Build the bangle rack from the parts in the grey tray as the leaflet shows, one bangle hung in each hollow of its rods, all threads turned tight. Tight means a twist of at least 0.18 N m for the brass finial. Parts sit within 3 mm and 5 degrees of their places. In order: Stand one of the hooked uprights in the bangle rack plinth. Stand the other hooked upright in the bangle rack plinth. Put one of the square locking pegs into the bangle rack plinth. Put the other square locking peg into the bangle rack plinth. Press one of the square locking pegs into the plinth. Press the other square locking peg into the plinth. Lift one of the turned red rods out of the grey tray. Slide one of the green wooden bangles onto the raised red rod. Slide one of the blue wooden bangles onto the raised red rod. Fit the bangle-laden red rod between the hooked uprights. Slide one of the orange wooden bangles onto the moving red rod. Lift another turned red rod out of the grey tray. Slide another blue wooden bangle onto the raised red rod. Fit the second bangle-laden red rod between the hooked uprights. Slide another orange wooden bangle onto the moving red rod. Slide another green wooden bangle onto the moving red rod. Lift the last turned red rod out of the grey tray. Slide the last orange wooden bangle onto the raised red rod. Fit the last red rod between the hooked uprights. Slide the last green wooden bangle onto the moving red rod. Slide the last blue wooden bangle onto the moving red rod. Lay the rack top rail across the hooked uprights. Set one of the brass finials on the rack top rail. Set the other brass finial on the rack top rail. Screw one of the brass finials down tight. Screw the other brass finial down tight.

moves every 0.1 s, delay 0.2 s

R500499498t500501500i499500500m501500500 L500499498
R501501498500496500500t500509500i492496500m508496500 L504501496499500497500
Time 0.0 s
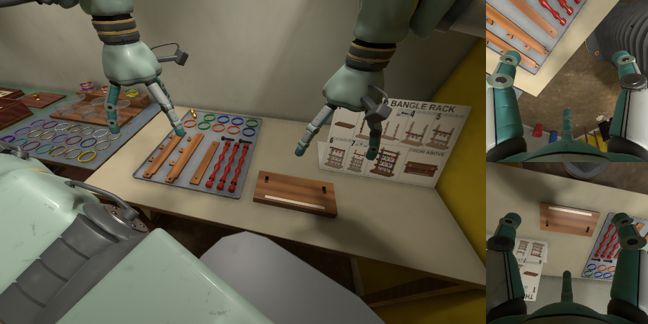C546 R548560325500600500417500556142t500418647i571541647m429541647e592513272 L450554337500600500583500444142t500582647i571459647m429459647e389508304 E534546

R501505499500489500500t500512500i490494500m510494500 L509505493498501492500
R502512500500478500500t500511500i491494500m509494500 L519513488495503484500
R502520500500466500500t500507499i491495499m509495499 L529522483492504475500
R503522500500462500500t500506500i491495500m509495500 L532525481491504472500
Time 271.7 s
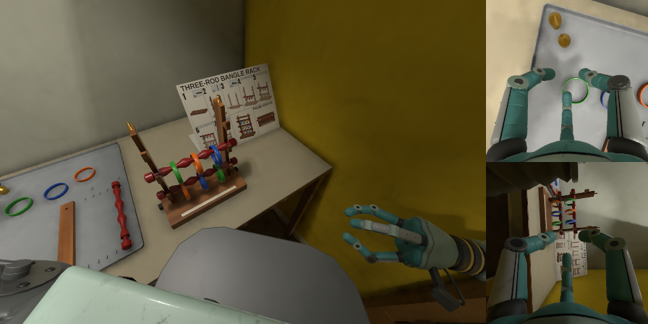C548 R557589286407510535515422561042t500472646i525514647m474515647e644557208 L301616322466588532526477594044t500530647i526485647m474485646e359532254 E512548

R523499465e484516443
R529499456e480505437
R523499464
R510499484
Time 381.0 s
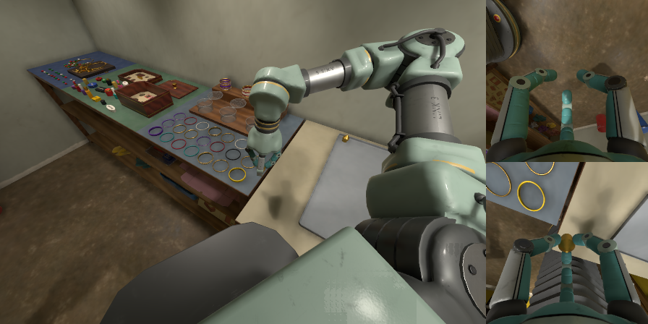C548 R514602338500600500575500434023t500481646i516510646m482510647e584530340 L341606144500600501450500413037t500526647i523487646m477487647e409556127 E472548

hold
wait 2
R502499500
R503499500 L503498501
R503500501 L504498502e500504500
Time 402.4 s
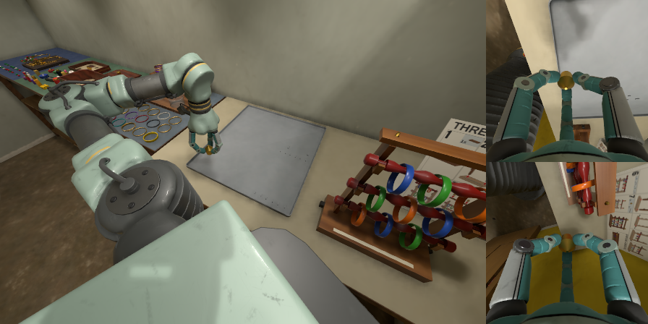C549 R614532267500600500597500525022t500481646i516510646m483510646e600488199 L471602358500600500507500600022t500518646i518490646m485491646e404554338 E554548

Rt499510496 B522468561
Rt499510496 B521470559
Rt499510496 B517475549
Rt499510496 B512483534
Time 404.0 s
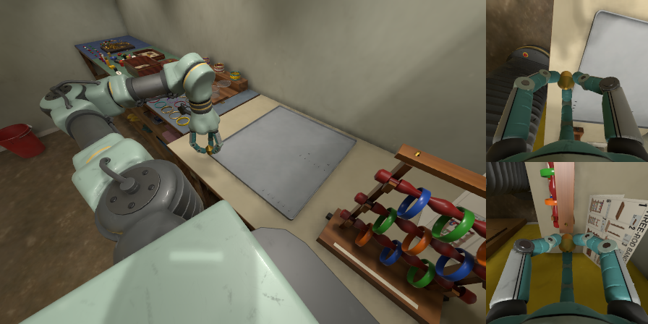C549 R615533267500600500597500525022t500482646i516510646m483510646e600488199 L472602358500600500507500600022t500518646i518490646m484491646e405554338 E554548

Rt499510496 E498500
Rt499510496 E482500
Rt499510496 E453500
Rt499510495 E418500
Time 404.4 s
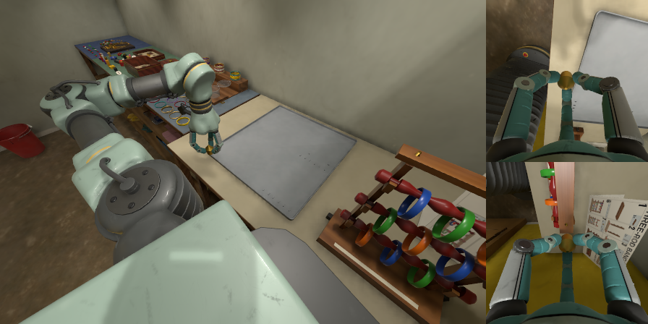C549 R615533267500600500597500525022t500482646i516510646m483511646e600488200 L471602358500600500507500600022t500518646i518490646m484491646e405554338 E554548

Rt499510495 E390500
Rt499510495 E376500
Rt499510496 E380500
Rt499510496 E402500
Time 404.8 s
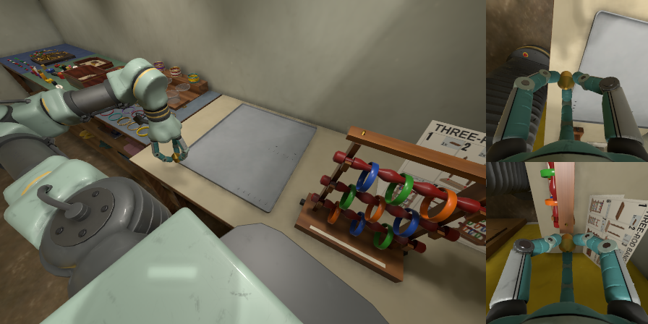C549 R600533297500600500586500550022t500482646i516510646m483511646e605488228 L438602346500600500479500598022t500518646i518490646m484491646e379554308 E538548

Rt499510496 Lt501487494i482511489m514507493 E437500
Rt499510495 Lt501487494
Rt499510495 Lt501487494
Rt499510495 Lt501487494
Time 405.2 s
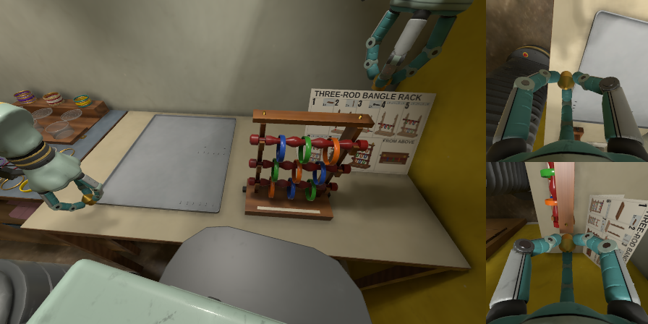C549 R562533334500600500556500583022t500482646i516510646m483511646e596488274 L394602307500600500439500579022t500518646i518490646m484491646e357554248 E513548

Rt499510496 Lt501487494
Rt499510496 Lt501487494
Rt499510496 Lt501487494
Rt499510495 L501498499t501487494i483511490
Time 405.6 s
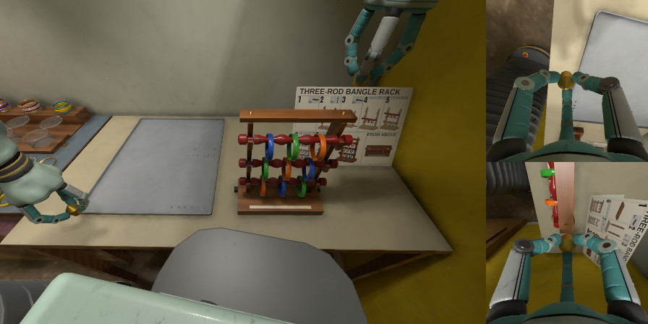C549 R557533337500600500553500585022t500482646i516510646m483511646e594488278 L391602303500600500436500577022t500518646i518490646m484491646e356554242 E510548

R501503498500499500500t499510495 L506494500498497495500t501487494
R500508498500497500500t499510495 L512488503494493489500t501487494
R500515498500495500500t499510496 L524478507489487478500t501487494m515506493
R500520498500494500500t499510496 L534470510484482468500t501487494
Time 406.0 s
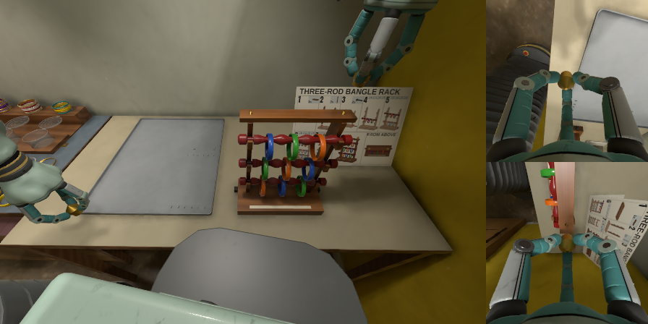C549 R557533337500600500552500585022t500482646i516510646m483511646e594488278 L392601303503600499434503575022t500518646i518490646m484491646e356554242 E510548

R501520498500494500500t499510496 L544463513480479464500t501487494
R501516497501495500500t499510496 L550460515477479464500t501487494
R501509497t499510495 L557458516476482469500t501487494
Rt499510495 L561458516476485475500t501487494
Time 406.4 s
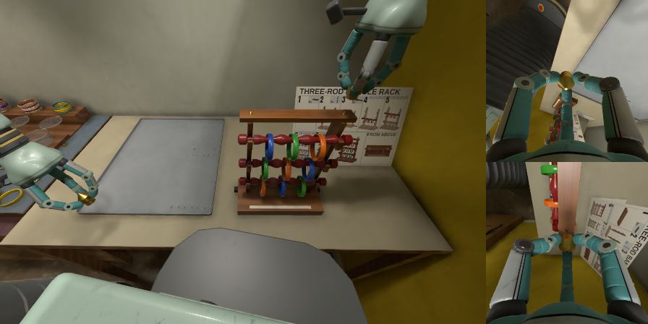C549 R557540336500600499546500589022t500482646i516510646m483510646e597491279 L405591306541590484428542555022t500518646i518490646m484491646e356554250 E510548

R501499498500499501500t499510495 L564458517478491482500t501487494
Rt499510496 L566459517480495488500t501487494
R501499499t499510496 L568460518484498495500t501487494
Rt499510496 L569461518486499502500t501487494e527476564
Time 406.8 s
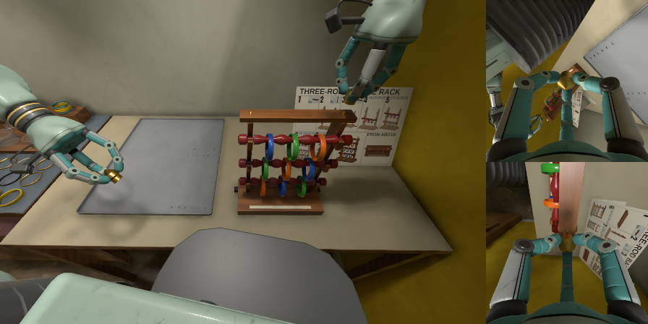C549 R557542336500600500544500590022t500482646i516510646m483511646e598493279 L427576313568567470438574527022t500518646i518490646m484491646e359551264 E510548

Rt499510495 L569461518489496510500t501487494e534469565
Rt499510495 L568460518491492516500t501487494e540461561
Rt499510495 L568460517494485522500t501487494
Rt499510496 L568459517495479526500t501487494
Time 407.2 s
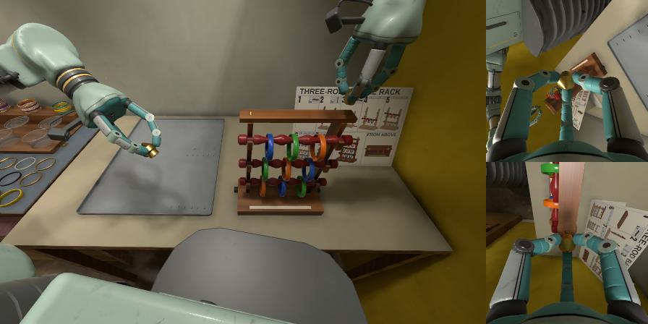C549 R557542336500600500544500590022t500482646i516510646m483511646e598493279 L452562319566565461434574512022t500518646i518490646m484491646e367543286 E510548

Rt499510496 L567459517497472529500t501487494
Rt499510496 L566460518499467531500t501487494
Rt499510495i483495492 L564461517502463534500t501487494
Rt499510495 L562463517505461536500t501487494
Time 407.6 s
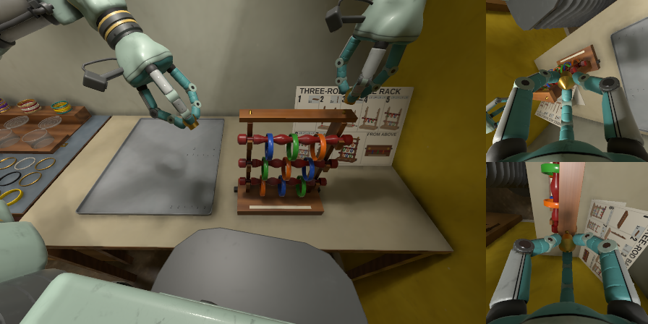C549 R557542336500600500544500590022t500482646i516510646m483510646e598493279 L475549326550582472414549488022t500518646i518490646m484491646e386524305 E510548

Rt499510495 L558467515507463535500t501487494
Rt499510496 L553475514508469532500t501487494
Rt499510496 L539491509507485523500t501487494
Rt499510496m520489489 L524506506505501515500t501487494
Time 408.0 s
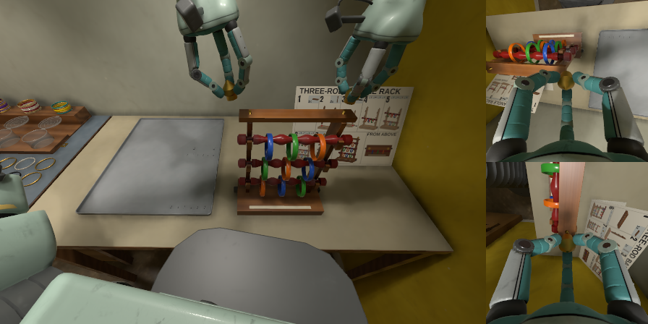C549 R556542336500600500544500590022t500482646i516510646m483511646e598493279 L495537333518598494415513449022t500518646i518490646m484491646e417498311 E510548

Rt499510496 L510515502503512507500t501487494
Rt499510495 L501516501501514503500t501487494
Rt499510495m520490489 L498511499501510500500t501487494
Rt499510495 Lt501487494
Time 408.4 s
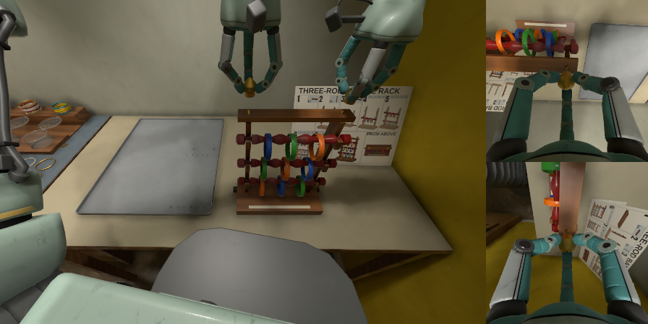C549 R556542336499600500544500590022t500481646i516510646m483510646e597493279 L503539336500600500414500449022t500518646i518490646m484491646e438489310 E510548

Rt499510496 L500500498500502499500t501487494
Rt499510496 Lt501487494
Rt499510496 Lt501487494
Rt499510495 Lt501487494i483512490
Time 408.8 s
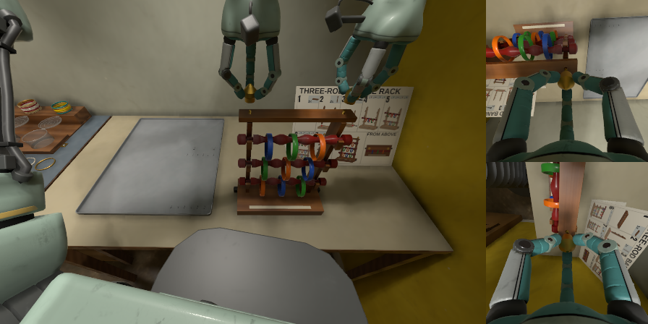C549 R556542336500600500544500590022t500481646i516510646m483510646e598493279 L503541336500600500411500455022t500518646i518490646m484491646e438490311 E510548

Rt499510495 Lt501487494
R498498499t499510495 L498498498t501487494
R497498499t499510496 L498499498t501487494m514506493
Rt499510496 L498499498t501487494
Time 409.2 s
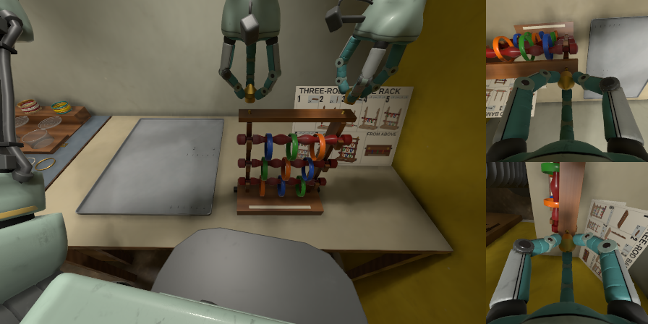C549 R556542336500600500544500590022t500482646i516510646m483510646e598493279 L503541336500600500411500455022t500518646i518490646m484491646e438490311 E510548

Rt499510496 Lt501487494
Rt499510495 Lt501487494
Rt499510495 Lt501487494
Rt499510495 Lt501487494
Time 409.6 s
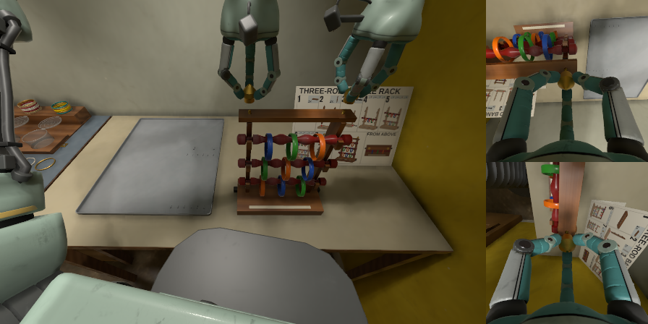C549 R556542336500600500544500590022t500481646i516510646m483510646e597493279 L503541336500600500411500455022t500518646i518490646m484491646e437490311 E510548

R499500498t499510496 L499499499t501487494
R499502498t499510496 L499502499t501487494
R499505499500500499500t499510496 L500506499t501487494
R500509499t499510496 L500510500t501487494
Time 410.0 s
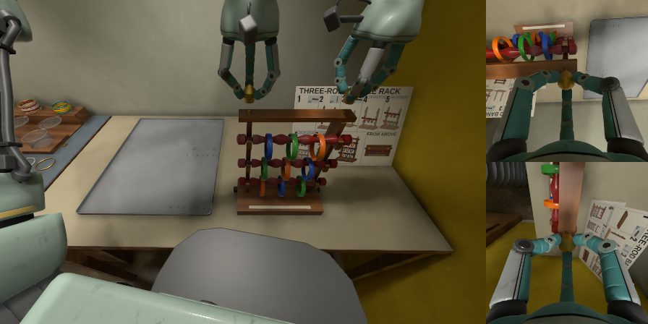C549 R556542336500600500544500590022t500481646i516510646m483510646e597493279 L503541336500600500411500455022t500518646i518490646m484491646e437491311 E510548

R500511499t499510495 L500512500t501487494
R500509499t499510495 L500511500t501487494
R499506499t499510495 L500508499t501487494
R499503499t499510496 L500504499t501487494
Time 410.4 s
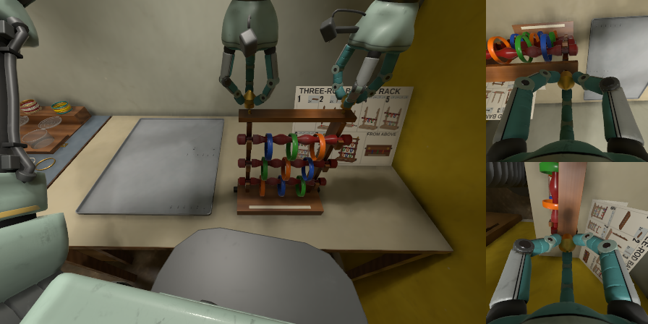C549 R556545336500600500544500590022t500482646i516510646m483510646e598494280 L503545336500600500411500455022t500518646i518490646m484491646e437492312 E510548

R499503498t499510496 L499502499t501487494
R500502498t499510496 L499502499t501487494
Rt499510495 L499502499t501487494
R500500499t499510495 Lt501487494
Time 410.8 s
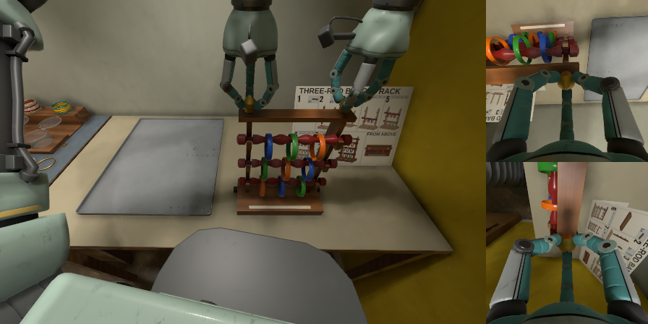C549 R556547336500600500544500590022t500481646i516510646m483510646e599495280 L503547336500600500411500455022t500518646i518490646m484491646e437493313 E510548

Rt499510495 Lt501487494
Rt499510496 Lt501487494
Rt499510496 Lt501487494
Rt499510496 Lt501487494
R499499499500507500500t499510495 L500499499500507500500t501487494
R499500499500526500500t499510495 L500499499500527500500t501487494
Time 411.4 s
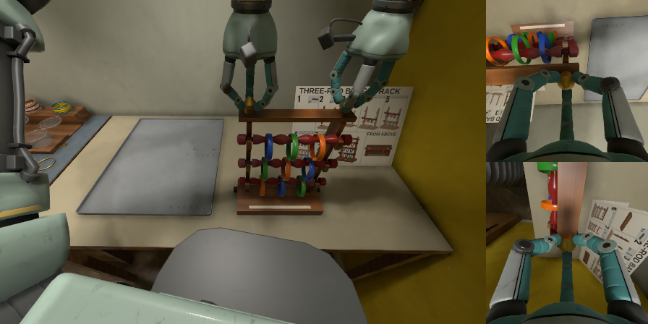C549 R556548336500600500544500590022t500481646i516510646m483510646e599495280 L503548337500600500411500455022t500518646i518490646m484491646e437494314 E510548

R499500499500546500500t499510495 L500499498500547500500t501487494
R499500499500559500500t499510496 L499499498500561500500t501487494m515505493
R499499498500563500500t499510496 L499499499500565500500t501487494
R500499498500564500500t499510496 L499499499500566500500t501487494
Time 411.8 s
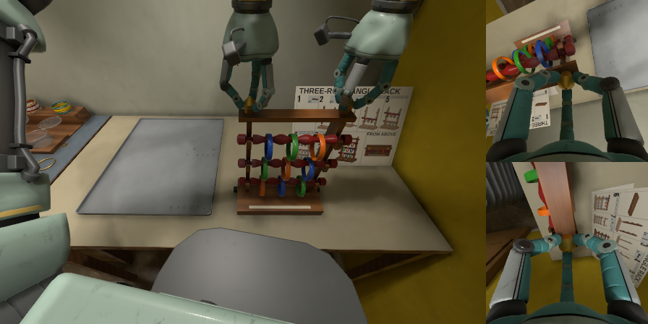C549 R556548336500600500572500569022t500482646i516510646m483511646e599495281 L503548337500600500401500490022t500518646i518490646m484491646e437494314 E510548

R500500498500563500500t499510495 L499499499500566500500t501487494
R500500499500563500500t499510495 L499499498500566500500t501487494
R499500499500564500500t499510495 L499499498500566500500t501487494
R499500499500564500500t499510496e497498502 L500499498500566500500t501487494
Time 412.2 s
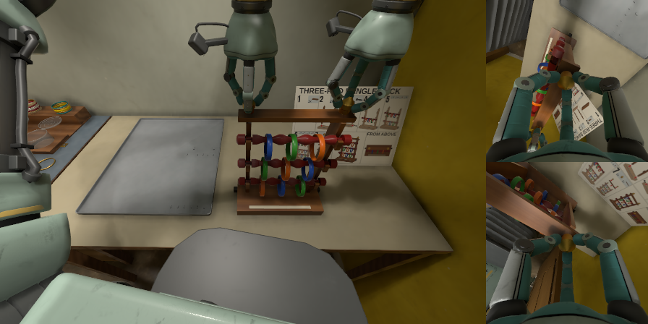C549 R556548336500600500600500498022t500482646i516510646m483510646e599496281 L503548337500600500424500565022t500518646i518490646m484491646e437495314 E510548

R499500499500564500500t499510496 L500499499500565500500t501487494
R499500498500563499500t499510496 L499499499500565500500t501487494
R499500498501563500500t499510496 L499499499500566500500t501487494
R499500498501564500500t499510496 L499499499500566500500t501487494
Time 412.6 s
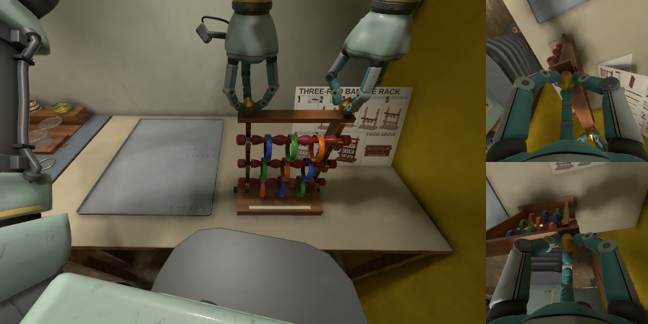C549 R556548336500600500569500428022t500482646i516510646m483511646e599495280 L503548336500600500495500600022t500518646i518490646m484491646e437495315 E510548

R500500499501564500500t499510495 L500499499500566500500t501487494
R500500499500564500500t499510495 L500499499500566500500t501487494
R499500499500563500500t499510495 L500500499500566500500t501487494
R499500499500563500500t499510496 L499500499500566500500t501488494
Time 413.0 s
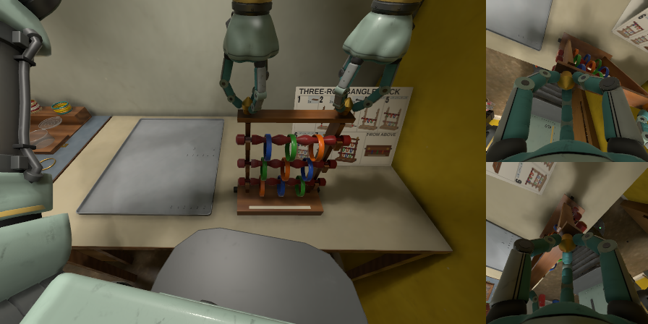C549 R556548336501600500498500400022t500482646i516510646m483511646e599495280 L503548336500600500569500573022t500518646i518490646m484491646e437495315 E510548

R499500499500563500500t499510496 L499499499500566500500t501488494
R499500499500564500500t499510496 L499499499500566500500t501488494
R499500499501564500500t499510495 L499499499500566500500t501488494
R499500499501564500500t499510495 L499500499500566500500t501488494
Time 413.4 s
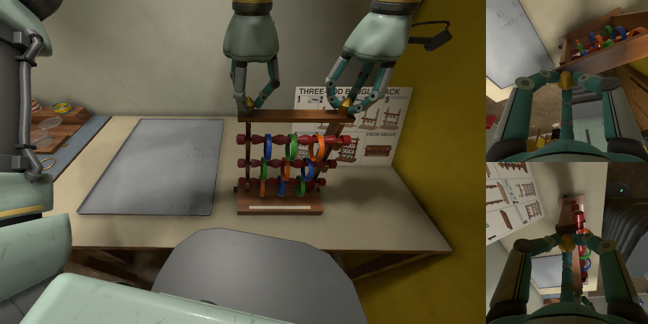C549 R556548336501600500429500430022t500481646i516510646m483510646e599495280 L503548336500600500600500500022t500518646i518490646m484491646e437496315 E510548

R499500499501564500500t499510495 L499500499500566500500t501488494
R499500499500564500500t499510496e497499501 L500499499500566500500t501488494
R500500499500563500500t499510496 L500499499500566500500t501488494
R500500499500563500500t499510496 L500499499500565500500t501488494
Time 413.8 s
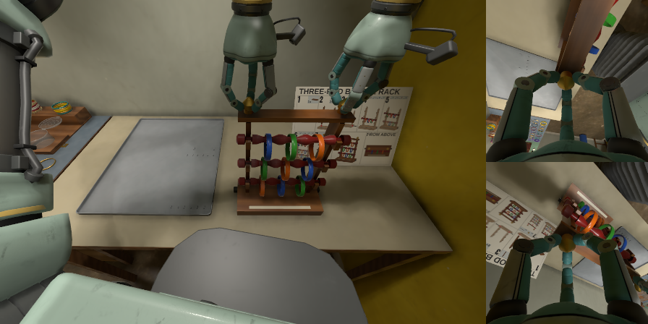C549 R556548336500600500400500501022t500482646i516510646m483510646e599495280 L503548337500600500569500428022t500518646i518490646m484491646e436496315 E510548

R500500499501563500500t499510496 L500500499500565500500t501488495
R500500499501564500500t499510495 L500500499500566500500t501488495
R499500499500557500500t499510495 L499499499500560500500t501488494
R499500499500538500500t499510495 L499499499500539500500t501487494
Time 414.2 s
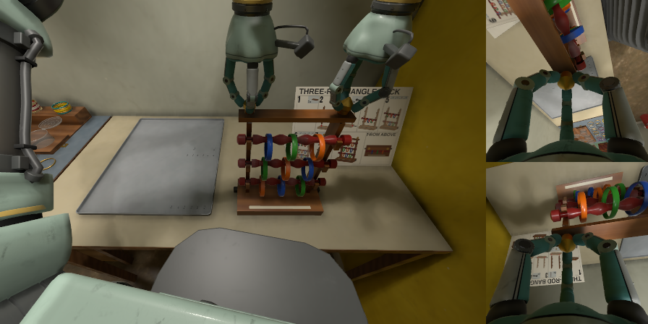C549 R556548336500600500430500571022t500481646i516510646m483510646e599494280 L503548337500600500496500400022t500518646i518490646m484491646e437496315 E510548

Rt499510496 L499499500500518500500t501487494
Rt499510496 Lt501488494
Rt499510496 Lt501488494
Rt499510496 Lt501488494
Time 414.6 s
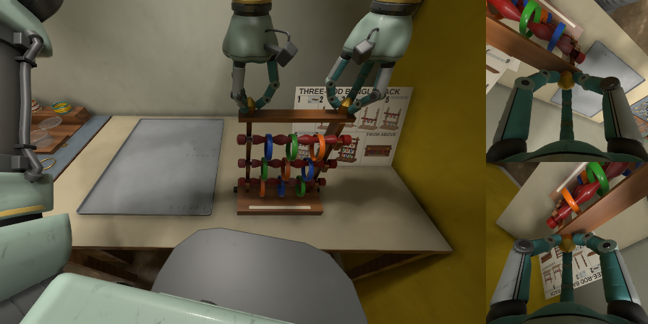C549 R556548336500600500466500594022t500481646i516510646m483510646e599494280 L503548337500600500453500412022t500518646i518490646m484491646e436496315 E510548

Rt499507497i488497495m513493493 L500500498t501492496i489508494m510504495
Rt500502499i497499499m503498499 Lt500498499i497502499m502501499
Rt500499500i501500500m499500500 Lt500501500i501499500m499499500
Rt500497500i502501500m498501500 Lt500502500i502499500m498499500
Rt500496500i503502500m498502500 Lt500503500i503499500m497498500
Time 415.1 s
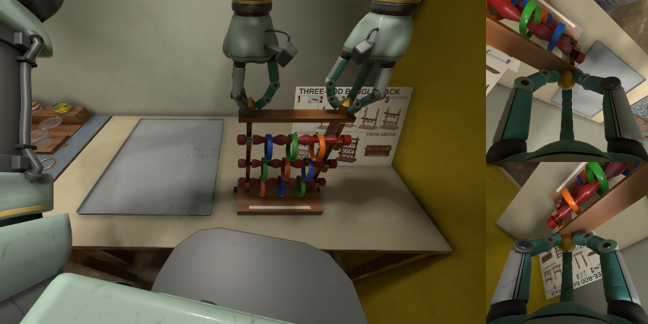C549 R556548336500600500466500594024t500481646i516510647m482511647e599494280 L503548337500600501453500412024t500519646i519489646m483490646e436496315 E510548

Rm498502500 Lt500503500i502499500
Ri503502500m499501500
Rt500499500m499500500 L499498499t500502500m498499500
R500498499500494500500t500499500 L499498499500494500500m498499500
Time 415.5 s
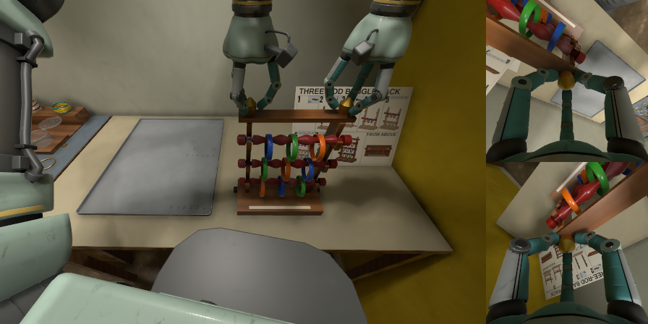C549 R556549336500600500466500594031t500477646i519512647m480513647e599494280 L503549336500600500453500412031t500523646i521488646m481489646e436496315 E510548

R500498499500475500500i501500500m499500500 L499498499500475500500
R500499499500455500500 L500499499500455500500t500501500
R499499499500442500500t500499501 L500499499500442500500
R499499499500438500500 L500499499500438500500
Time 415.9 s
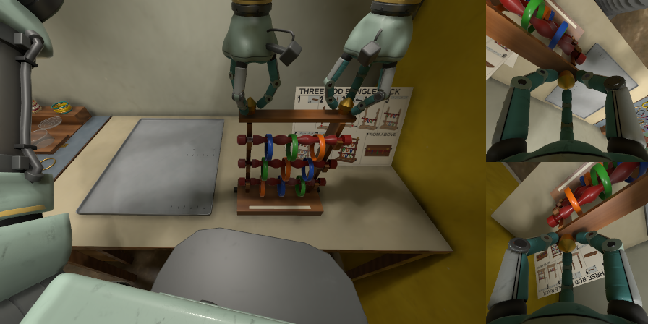C549 R556548336500600500450500587033t500476646i521513647m479513647e599494280 L503549337500600500468500405033t500524646i522488646m479488647e436496315 E510548

R499499499500437500500 L499499498500437500500
R499499498500437500500 L499499498500437500500e501499499
R499499498500437500500 L499499498501438500500
R499499498500437500500 L499499499501438500500
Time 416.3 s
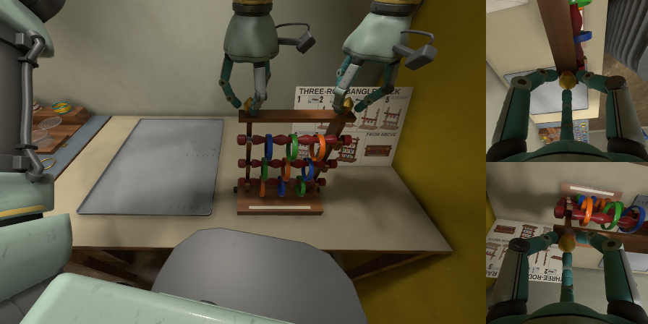C549 R556549336500600500404500529034t500475647i521513647m478513647e599495280 L503549336500600500542500409034t500525646i522488646m479488647e437496315 E510548

R499499499500437499500 L499499499501437500500
R500499499500437499500 L499499499500437499500
R499499499500437500500 L499499499500437499500
R499499499500437500500 L499499499500438500500
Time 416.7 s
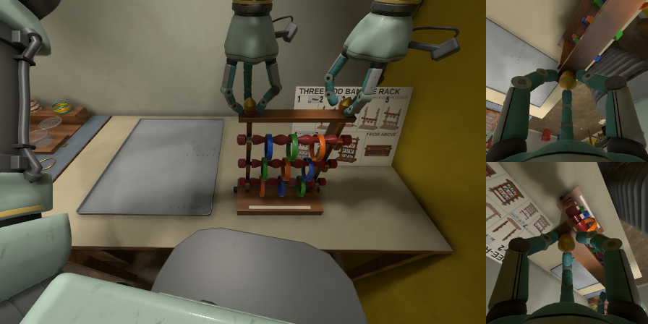C549 R556549336500600500411500454034t500475647i521513647m478513647e599495280 L503549337499600500593501464034t500525646i522488646m479488647e437495315 E510548

R499499499500438500500 L500499499500437500500
R500499499500438500500 L500499499500437500500
R500498498500437500500 L500499498501437500500
R500498499500437500500 L499499498500438500500
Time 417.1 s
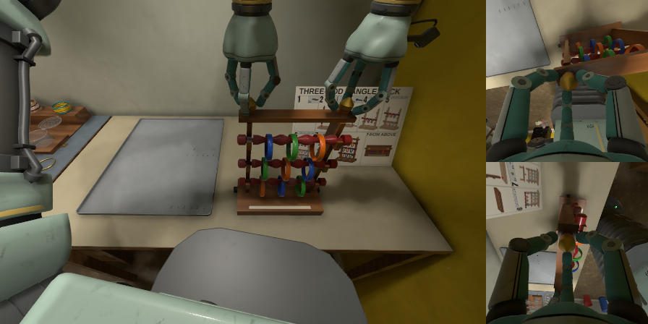C549 R556549336500600500469500405034t500475647i521513647m478513647e599496281 L503549337500600500592500540034t500525646i522488646m479488647e436495315 E510548

R499498499500437500500 L499499498500438500500
R499499499500437500500 L499499499500437500500
R499499498500437500500 L499499499500437500500
R500499498500437500500 L500499499500437500500
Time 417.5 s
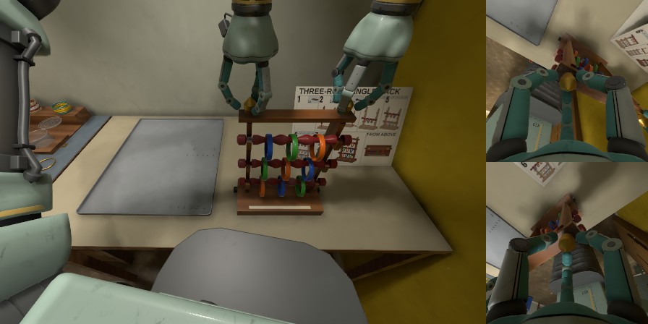C549 R556548336500600500544500410034t500475647i521513647m478513647e600496281 L503549336500600500538500592034t500525646i522488646m479488647e436495315 E510548

R500499498500437500500 L500498499500438500500
R499499499500437500500 L500498499500438500500e503498498
R499499499500437500500 L499499499500437500500
R499498499500438500500 L499499498501437500500
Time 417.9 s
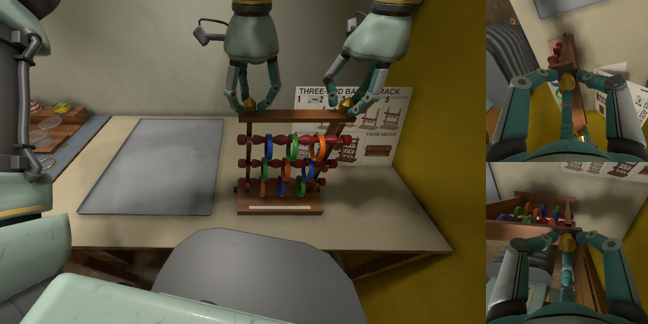C549 R556549336500600500594500467034t500475647i521513647m478513647e600496281 L503548337500600500463500593034t500525646i522488646m479488647e436495315 E510548

R499498499500438500500e496498501 L499499498501437500500
R499498499500437500500 L499499499500438500500
R500499499500437499500 L499499499500438500500
R500499499500437499500 L500499499500437500500
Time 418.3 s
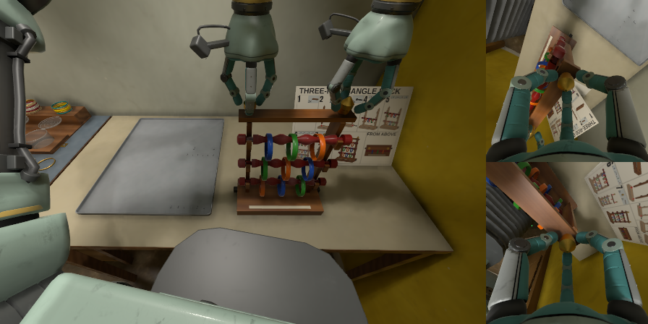C549 R556548336500600500591500542034t500475647i521513647m478513647e599496281 L503548336500600501409500541034t500525646i522488646m479488647e437494314 E510548

R500499499500437500500 L500499499500437500500
R499499498500444500500 L500499499500444500500
R500499498500463500500 L499499499500463500500
hold
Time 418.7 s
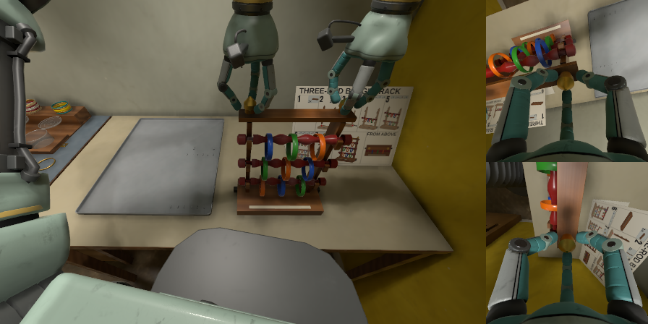C549 R556548336500600500536500593034t500475647i521513647m478513647e599495280 L503548337500600500406500465034t500525646i522488646m479488647e437494313 E510548

R499499499
hold
hold
R499499499500500500500t500506500i496497500m504497500 Lt500496500i496502500m504502500
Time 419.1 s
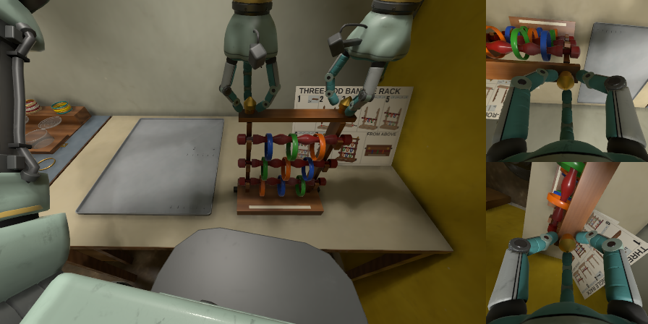C549 R556548336501600500513500599034t500475647i521513647m478513647e599496280 L503548337499600500417499445034t500525646i522488646m479488647e437494313 E510548

hold
Rt500506500i495497500m504497500 Lt500496500m504503500
Rt500504500i495497500m505497500 Lt500496500i499501500m504503500
Rt500503499i498499499m502499499 Lt500496500i501500500m504503500
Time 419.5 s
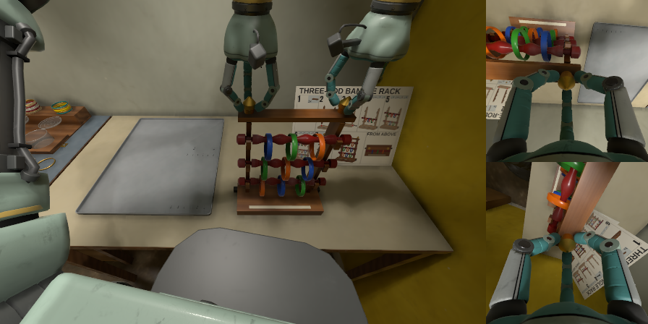C549 R556548336501600500513500599026t500480647i519511647m481511647e599496281 L503548337499600500416499445028t500521646i519489647m482489647e437494313 E510548

Rt500508496i491495495m509495495 Lt500499500i497502499m502501499
Rt500513493i485491491m515491491 Lt500495497i490506495m509505495
Lt500491496i485508493m513507493
R500498499500506500500t500510496i487492494m512493494 L500499498500506500500t500491496i487507494
R500498498500525500500t500510496 L499498498500525499500t500491496
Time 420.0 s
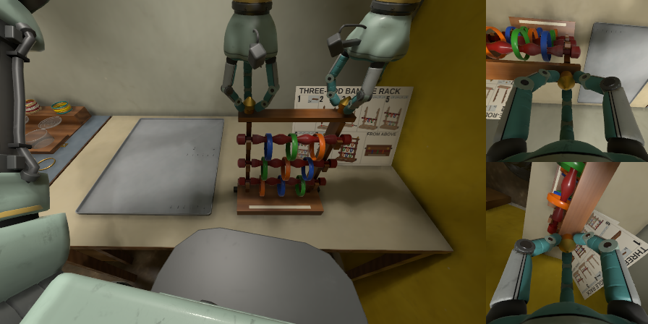C549 R556548336501600500513500599023t500481647i517510646m483510646e599496281 L503548337499600500416499445024t500520646i519489646m484490647e437494313 E510548

R500498498500545500500 L499498498500545499500i488508494
R499498498500558500500 L499498499500558500500t500491496m513507493
R499498499500562500500 L499498499500562500500i487508494
R499498499501563500500 L500499499500563500500t500490496
